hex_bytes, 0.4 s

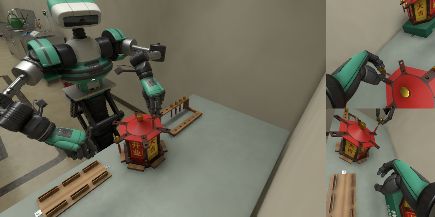R -280 452 400, 0 100 2, 97 -1 23, 28, tips 15 25 124, 24 68 125, 6 68 125, -10 40 66, -21 40 60. L -48 402 589, 4 99 -11, -54 11 84, 12, tips 16 -35 123, 24 -62 125, 6 -61 124, -10 -43 56, -22 -42 51. Base. Camera 689, 0 55 83, 100 1 0

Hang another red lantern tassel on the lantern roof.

800800800800800800B47800800800800800800800800800800800800800800800A295F988382C7FC803FFF800800800800800800800800800800800800800800800800800800
